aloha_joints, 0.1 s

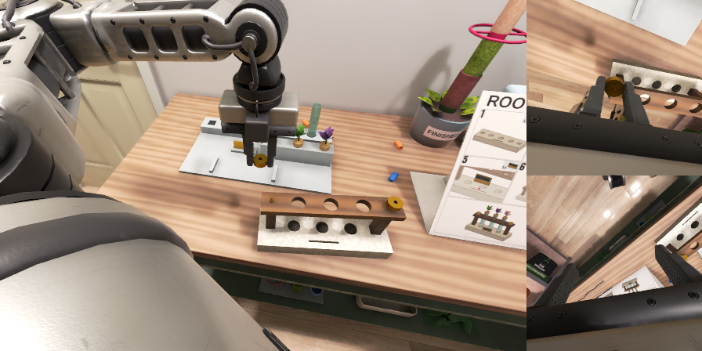R joints 118 51 -84 126 -59 101 -101, 296 -170 321, 0 0 -100, 0 100 0, 110. L joints 88 69 -82 131 -87 95 98, 328 248 182, 1 0 -100, 58 -82 0, 26. Torso joints 413. Base. Head 40 49. Camera 100 50 483, 50 42 -75, 64 -77 0
[1.535, 1.200, -1.436, 2.289, -1.522, 1.655, 1.704, 0.23, 2.066, 0.896, -1.470, 2.206, -1.023, 1.765, -1.761, 1.00, 0.413, 0.000, 0.000, 0.000, 0.697, 0.856]

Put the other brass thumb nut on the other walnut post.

[1.533, 1.095, -1.428, 2.361, -1.504, 1.661, 1.895, 0.19, 2.067, 0.895, -1.469, 2.206, -1.023, 1.765, -1.760, 1.00, 0.413, 0.000, 0.000, 0.000, 0.697, 0.856]
